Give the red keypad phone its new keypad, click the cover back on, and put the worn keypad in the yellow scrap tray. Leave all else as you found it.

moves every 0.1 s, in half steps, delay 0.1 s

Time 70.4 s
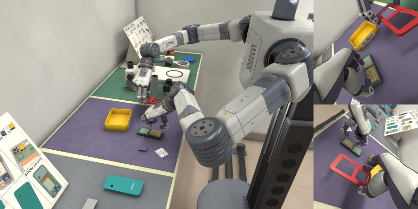C532 R489646500500600500470500404045t515515625i524576625m506576626r490543556l478541551e549593584 L501659460500600500595500469025t516481607i516425609m506457573r490460565l479461559e535601369

L500522500m500500501
L500520500
L501518502
L500514500
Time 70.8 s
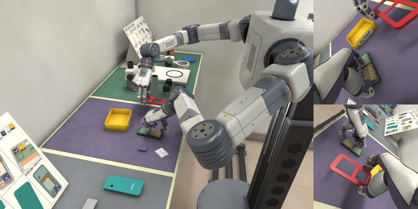C532 R489646500500600500470500404045t515515625i524576625m506576626r490543556l478541551e549593584 L502664460500600500595500468028t516483607i516423607m506457574r490460566l479461560e535604369

L500510500
L500510500
hold
hold
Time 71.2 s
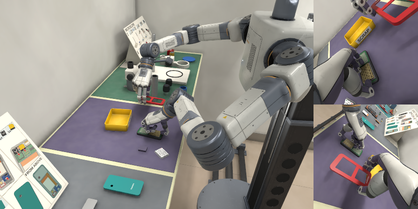C532 R489646500500600500470500404045t515515625i524576625m506576626r490543556l478541551e549593584 L502666460500600500595500468028t516483607i516423607m506457574r490460566l479461560e536605369

hold
Lt501495500i501505500
hold
Li501505500
Lt499500500i500501500
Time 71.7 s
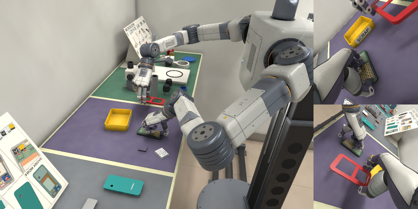C532 R489646500500600500470500404045t515515625i524576625m506576626r490543556l478541551e549593584 L502667460500600500595500468024t517481607i517426608m506457574r490460566l479461560e536605370

Lt499498499i500503499m500500497r500500498l500500498
Lt500497499r500500497
L500500500t501496499i501504499m500500497r500500497l501500497
L500496500m500500497r500500497
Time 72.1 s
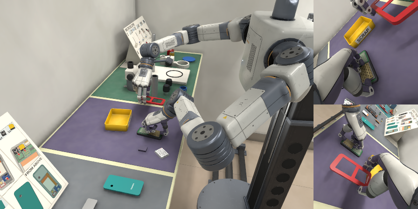C532 R489646500500600500470500405045t515515625i524576625m506576626r490543556l478541551e549593584 L502667460500600500595500468024t516481607i516426607m506457572r490460564l478461558e536605370

L500490500i500504499m500500497r500500497l501499498
L500484500m500500497r500500497l500500498e493486497
L500478500m500500497r500500497l500500498
L499474498
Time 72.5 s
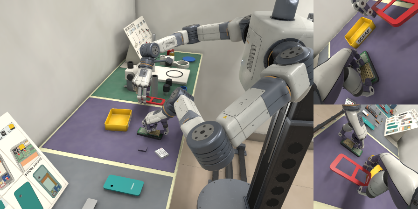C532 R489646500500600500470500404045t515515625i524576625m506576626r490543556l478541551e549593584 L502665460500600500595500468024t517481607i517426608m506457569r490460561l479460556e536604369

L500474500m500500497r500499498l500499498
L500478500
L498486501
Lm500499499r500499499l500499499
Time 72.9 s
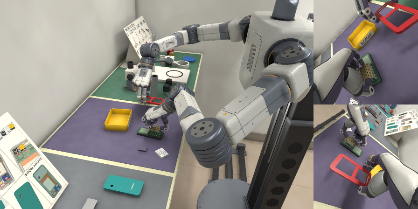C532 R489646500500600500470500404045t515515625i524576625m506576626r490543556l478541551e549593584 L502660460500600500595500468024t517481607i516426608m506456565r490459558l478459553e535602369

L500498500
hold
hold
L482490510501510502500
L462480522502522506500
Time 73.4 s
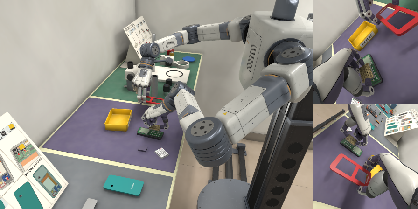C532 R489646500500600500470500404045t515515625i524576625m506576626r490543556l478541551e549593584 L502659460500600500595500468025t517481607i516426608m506456564r490458557l478459552e534601369

L434476538505536511500
L417480548507546514500e477470516
L406486553510552515500e473466524
L404492555512554514500e470466531
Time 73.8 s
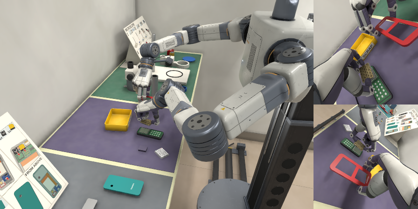C532 R489646500500600500470500405045t515515625i524576625m506576626r490543556l478541551e549593584 L490655466494600503585506448025t517481607i516426608m506456564r490458557l478459552e531597371

L411498550514550513500e470468538
L417500545514546510500
L426500541513540508500
L435506533510532508500e475486552
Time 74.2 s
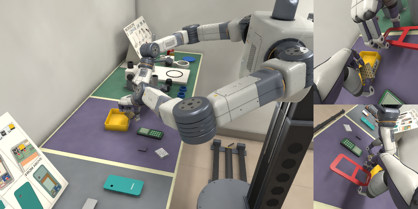C532 R489646500500600500470500404045t515515625i524576625m506576626r490543556l478541551e549593584 L472655477490599514562517423025t517481607i516426608m506456564r490458557l478459552e525590379

L443512527508526509500e491528543
L459522521509522506500e503560537
L478534513505514504500e509562528
L495546503e511550519
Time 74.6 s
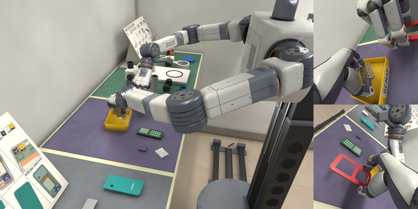C532 R489646500500600500470500404045t515515625i524576625m506576626r490543556l478541551e549593584 L460657483489597522545525414025t517481607i516426608m506456564r490458557l478459552e522592388

L500548500e509538513
L500538500e506528513
L500524500e505516507
Le501502502
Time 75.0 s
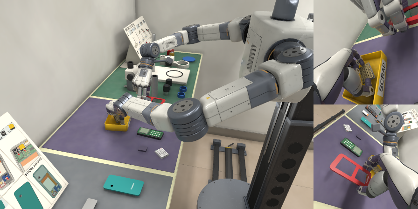C532 R489646500500600500470500405045t515515625i524576625m506576626r490543556l478541551e549593584 L460665484489597523542525413025t517481607i516426608m506456564r490458557l478459552e524601391

hold
L502500499
Rt503531492 Lt499497499
Lt499499500i500502500
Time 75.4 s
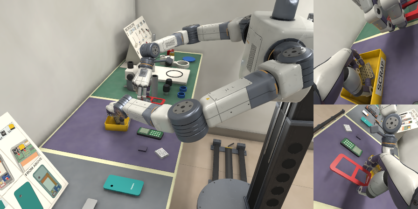C532 R489646500500600500470500404045t515515625i524576625m506576626r490543556l478541551e549593584 L460666484488597523543526413025t517481607i516426608m506456564r490458557l478459552e524601391

Lt500501500i500499500
Lt499503501i500497500
Lt500505502i500495500
Lt500503501i499496501m500501504r500501503l501502502
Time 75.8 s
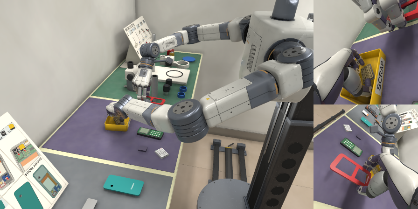C532 R489646500500600500470500405045t516515624i524576625m506576626r490543556l478541551e549593584 L460666484488597523543526413026t516482607i516425608m506456564r490458557l478459552e524601391

Lm500501507r500503503l500501503
Lm500501507r500501506l500500504
L500498500m500500505l500500503
L500482500m500500503l500500503
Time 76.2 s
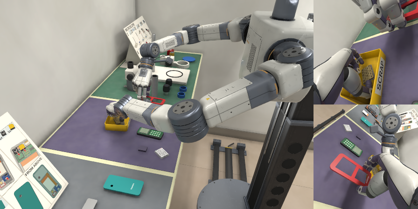C532 R489646500500600500470500404045t516515624i524576625m506576626r490543556l478541551e549593584 L460666484488597523543526413031t516485608i516421609m506457570r490461561l478460555e524601391

L500462500m500500502r500500502
L509442492499500498500r500500502
L521436478498498497500l501501502e495444457
L542452456495496496500t500501500
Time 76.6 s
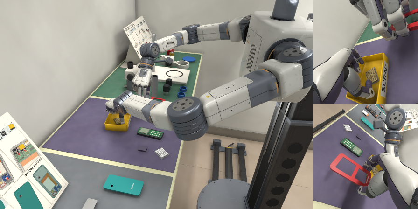C532 R489646500500600500470500404045t516515624i524576625m506576626r490543556l478541551e549593584 L460660483489597523543525413031t516485608i516421609m506457574r490460565l478460558e523597389

L560478436492494496500
L571496424489494495500
L575500421491494494500
L575500421490494492500
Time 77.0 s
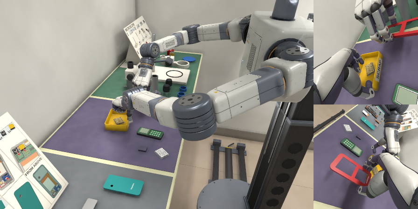C532 R489646500500600500470500404045t516515624i524576625m506576626r490543556l478541551e549593584 L471654472490598518546520414031t516486608i516421609m506457574r490460566l479461560e526587375

L575500421490494492500
L573500423490494492500
L575502421490494492500e554482431
L573506423490494492500e554482438
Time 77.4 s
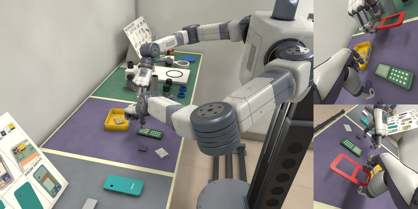C532 R489646500500600500470500405045t516515624i524576625m506576626r490543556l478541551e549593584 L486654456494599511551512415031t516486608i516421609m506457574r490460566l479461560e536584359

L571512424490494492500
L566520430491494494500
L560528436491494494500
L550530449492496496500
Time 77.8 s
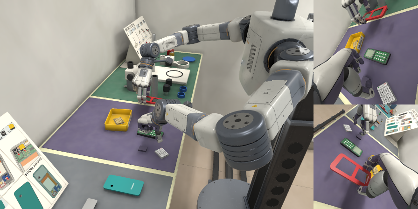C532 R489646500500600500470500405045t516515624i524576625m506576626r490543556l478541551e549593584 L499655442497600505555506416031t516486608i516421609m506457574r490460566l479461560e547582347

L537526462495498496500
L521516478
L509508492499500498500
hold
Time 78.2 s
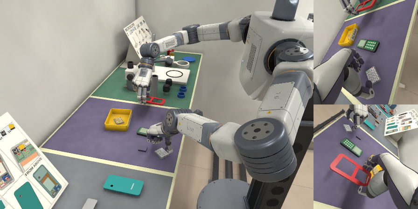C532 R489646500500600500470500405045t516515624i524576625m506576626r490543556l478541551e549593584 L508660432499600501557501418031t516486608i516421609m506457574r490460566l479461560e555583342

hold
hold
L500512500499498498500
L498524501
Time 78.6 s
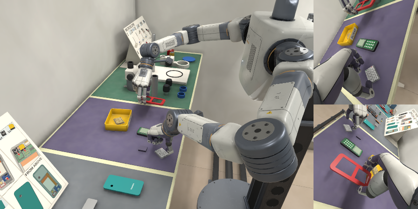C532 R489646500500600500470500405045t516515624i524576625m506576626r490543556l478541551e549593584 L508661432500600500557500418031t516486608i516421609m506457574r490460566l479461560e555583342

L498534501500498500500
L498532501500498500500
L500526500500498500500
L500520500
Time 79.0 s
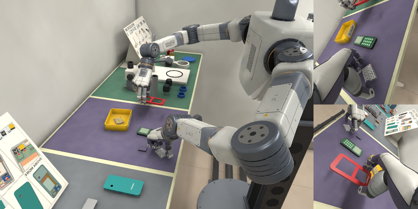C532 R489646500500600500470500404045t516515624i524576625m506576626r490543556l478541551e549593584 L508667432500600500558500419031t516486608i516421609m506457574r490460566l479461560e554586343

hold
L500504500
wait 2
Lt500495499i501505499
hold
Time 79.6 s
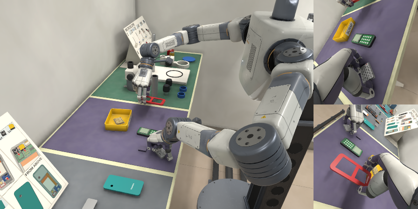C532 R489646500500600500470500404045t516515624i524576625m506576626r490543556l478541551e549593584 L508669432500600500558500419031t516486608i516421609m506457574r490460566l479461560e554587344

Lt500496499
Lt501496499i501505500
Lt500496499i500505500
Lt500500499i500501500
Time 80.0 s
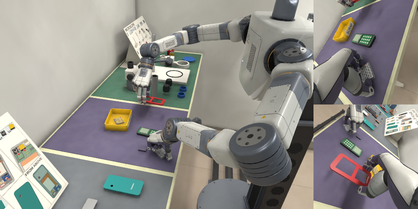C532 R489646500500600500470500404045t516515624i524576625m506576626r490543556l478541551e549593584 L508669432500600500558500419024t516481607i517426608m506457574r490460566l479461560e554587344

Lt500498499i500503498m500500499r500500499l500500499
Lt500497499i501504498m500500497r500500497l500500497
L500500500t500496499
L500494500m500500497r500500497l501500497
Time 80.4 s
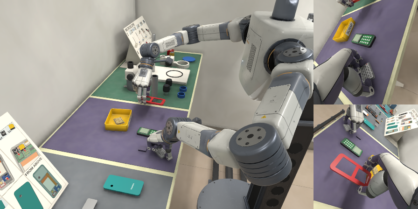C532 R489646500500600500470500404045t516515624i524576625m506576626r490543556l478541551e549593584 L508669432500600500558500419024t517481607i516427608m506457572r490460565l479461558e554587344

L500488500m500500497r500500497
L500484500m500500497l500500498
L500480500m500500497r500500497l500500498
L500474500
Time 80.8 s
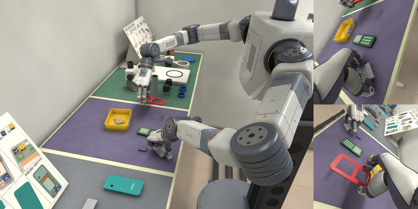C532 R489646500500600500470500404045t516515624i524576625m506576626r490543556l478541551e549593584 L508667432500600500558500419024t517481607i517426608m506457568r491460561l479461555e554586343

L498474501m500499497r499499498l500499498
L500478500
Rt501530492m500485496 L500486500
Lr500499499l500499499
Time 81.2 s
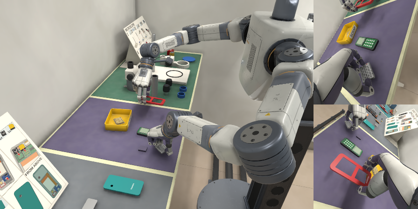C532 R489646500500600500470500405045t516515624i524576625m506576626r490543556l478541551e549593584 L508663432500600500558500419024t517481607i517426608m506456565r490459558l479460553e555584342

hold
L500500500
hold
L499498503500498500500e495496503
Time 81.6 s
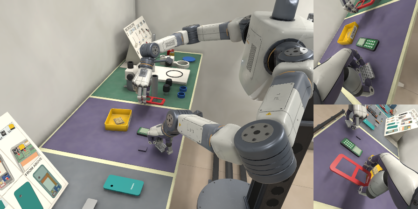C532 R489646500500600500470500404045t514516624i524576625m507576626r490543556l478541551e549593584 L508662432500600500558500419024t517481607i517426608m506456565r490459558l478459552e555584342

L496490519498488501500e485502510
Rt503530493i498484497 L491482540496474501500
L485480566493458500500
L479484582493446500500
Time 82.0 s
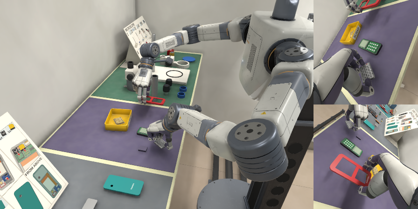C532 R489646500500600500470500404045t515515624i524576625m507576626r490543556l478541551e549593584 L507660437500600498568498426024t517481607i517426608m506456565r490459558l478459552e552585344

L478496591493440500500
L479510590493442500500e422556608
L484520575494452499500
L487522555496464501500
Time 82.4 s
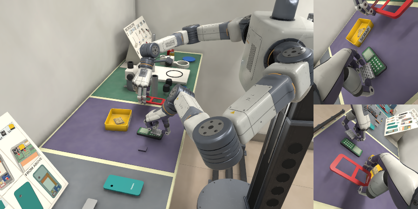C532 R489646500500600500470500405045t515515624i524576625m507576626r490543556l478541551e549593584 L504659452502600494589495454024t517481607i517426608m506456565r490459558l478459552e537596361

L493514529497478499500
hold
hold
Rt504530493m499485496
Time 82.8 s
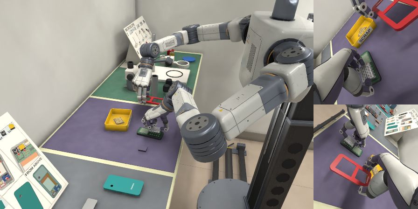C532 R489646500500600500470500404045t515515624i524576625m507576626r490543556l478541551e549593584 L502662459504600493595494470024t517481607i517426608m506456565r490459558l478459552e532601373

hold
L498504501
L497510499
L499514498
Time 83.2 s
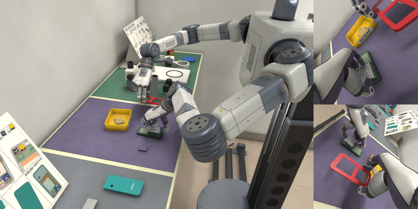C532 R489646500500600500470500404045t516515624i523576625m506576626r490543556l478541551e549593584 L502662459504600493595494470024t517481607i517426608m506456565r490459558l478459552e532601372

L501514497
L500512500
L501510502
L499506503503500501500
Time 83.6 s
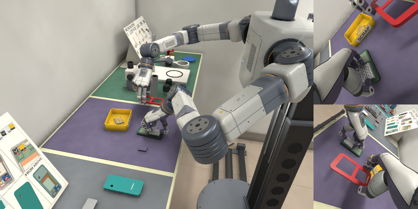C532 R489646500500600500470500404045t516515624i523576625m506576626r490543556l478541551e549593584 L502665459504600493595494470024t517481607i517426608m506456565r490459558l478459552e532602372

L501502504
Rt501530492 L498502504506500498500
L498502504512500496500
L497502499514500495500
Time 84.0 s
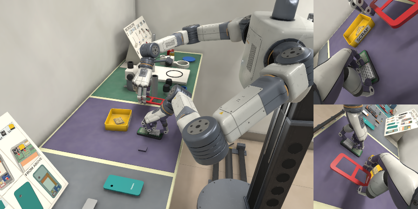C532 R489646500500600500470500405045t516515624i523576625m506576626r490543556l478541551e549593584 L502666460505600496595494470024t517481607i517426608m506456565r490459558l478459552e533603372

L497500499
L497500499506500501500
L498502501503500505500
L500502500503500508500
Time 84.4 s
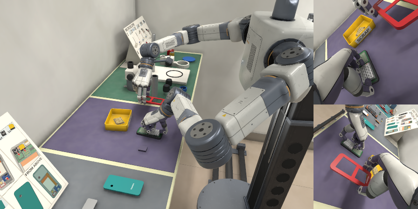C532 R489646500500600500470500405045t516515624i523576625m506576626r490543556l478541551e549593584 L501666460506600501595495469024t517481607i517426608m506456565r490459558l478459552e535603370

L500504500504500509500
L502502499503500508500
L502502499
L500500500
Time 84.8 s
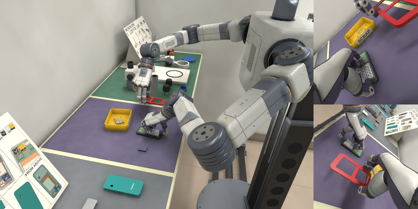C532 R489646500500600500470500405045t516515624i523576625m506576626r490543556l478541551e549593584 L501666460500600504595501469024t517481607i517426608m506456565r490459558l478459552e536605369

hold
hold
Lt499497499i500504499r500499500
Lt500499500i500501500
Lt499501500i500499500r500501500
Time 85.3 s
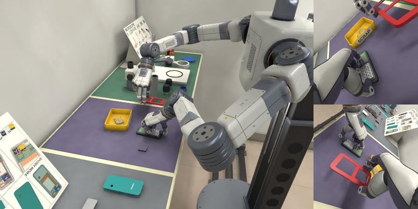C532 R489646500500600500470500405045t516515624i523576625m506576626r490543556l478541551e549593584 L501666460500600504595501469024t516481607i517426608m506456565r490458558l478459552e536605369

Lt499503501i500497500r500501500
Lt500505502i500495500
Rt500530493i499484497 Lt500503501i499496501m500501504r500500503l500500502
Lm500500506r500500504l500500503
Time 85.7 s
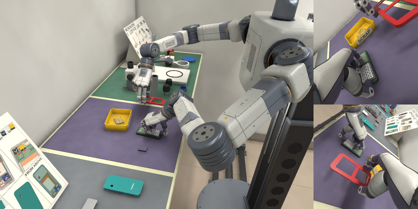C532 R489646500500600500470500404045t516515624i523576625m506576626r490543556l478541551e549593584 L501666460500600504595501469029t516484608i517423608m506456565r490459558l478459552e536605369

Lm500500506r500501503l500501503
L500498500m500500505r500500502l501503504
L500482500501500502500r500500502l501502503e495486496
R501500497t504531493i499485497 L503464498501500504500m500500502r500500502l501501503
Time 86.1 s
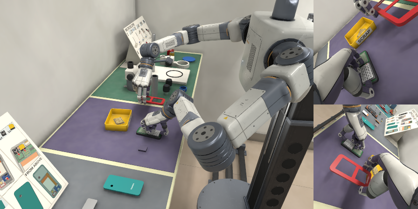C532 R489646500500600500470500404045t514515624i524575625m506576626r490543556l478541551e549593584 L501666460500600504595501469031t516485608i516421609m506456572r490460562l478460556e536605369

R497506482 L523450491503500518500r500500502
R495514462501502497500 L546446482507502531500m500500501r500500502
R493524437501502494500 L563450478511502544500r500500502l500500501
R492530418503502493500 L566458476511500548500
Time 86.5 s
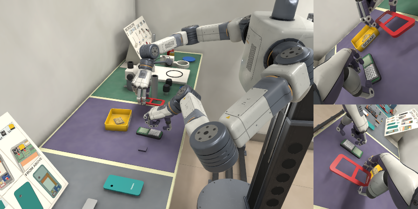C532 R489648497500600500470500405045t514515624i524575625m506576626r490543556l478541551e547594581 L505658459489599506594512469031t516485608i516421609m506456574r490459564l479461559e538603365

R491534409503502493500 L557470480511500541500e541522471
R489536408503502493500 L541478486508500529500e530516479
R489536408503504493500 L521488492504500517500
R491534414503504493500e462512421
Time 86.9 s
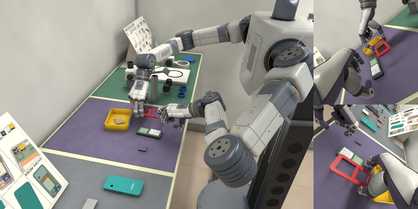C532 R487654480505600502469503405045t514515624i524575625m506576626r490543556l478541551e538598568 L515650455462592513587540471031t516485608i516421609m506457574r490459565l479461559e547607358

R494526431502502496500
R495518450
R499510474502500499500
R499504491
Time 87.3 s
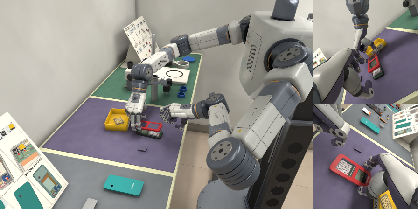C532 R486659466509600503467506406045t514515624i524575625m506576626r490543556l478541551e533601555 L516650455460590513586543471031t516485608i516421609m506457574r490459565l479461559e548608358

hold
Rt504531493
hold
Lt504499501i500497501m500500501
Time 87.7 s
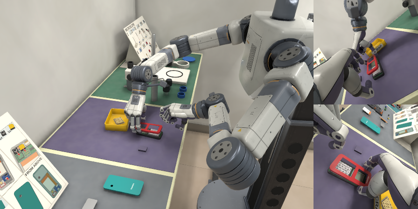C532 R486660464510599504467507406045t515515624i524575625m506576626r490543556l478541551e532601553 L516650455460591513586542471031t516485608i516421609m506457574r490459565l479461559e548608358

Lt527484504i500481506m500501515r500501507l500500501
Lt547464497i503460504m498471545r498493532l500500514
Lt548445482i507451494m497419543r494453553l492478540
Lt524437468i509462487m499399512r490409532l481435536
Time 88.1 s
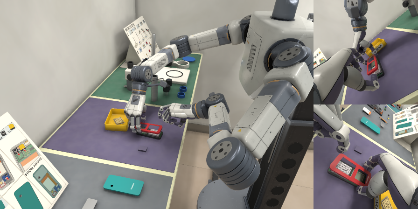C532 R486660464509599504467507406045t516515625i524575625m506576626r490543556l478541551e532601553 L516650455460591513586542471028t544470612i516399615m505454596r491461578l479462564e548608358

Lt497446466i508480488m501426485r494411501l479423511
Lt485467479i505490491r500447481l489442485
Lt491487490i501498499m500494495l498477485
Lt495505505i494521517m499519511r501505503l501494495
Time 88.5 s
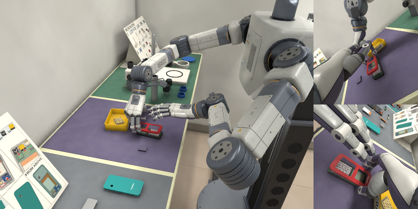C532 R486660464509599504467507406045t516515625i524575625m506576626r490543556l478541551e532601553 L516650455460591513586542471030t565401575i526360601m504353608r482364606l459386593e548608358

Lt492522514i490554529m499567515r502543517l502516511
Lt481536514i493579521m501595483r505586498l510560512
Lt470543503i498569506m503575457r506584461l516577483
Lt472535494m502534458r505549451l514557462
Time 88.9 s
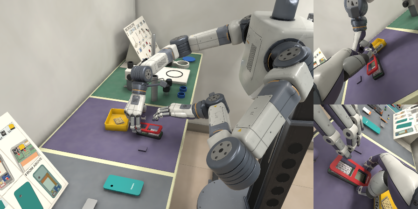C532 R486660464509599504467507406045t516515625i524575625m506576626r490543556l478541551e532601553 L516650455460591513586542471000t551419587i517412628m504423620r485411619l464405602e548608358

Lt480522493i500511497m501507481l510520463
Lt490510498i500503499m500502493
Lt495502496m500500495r500500494l501499493
R500504500498502501500 Lt499501498
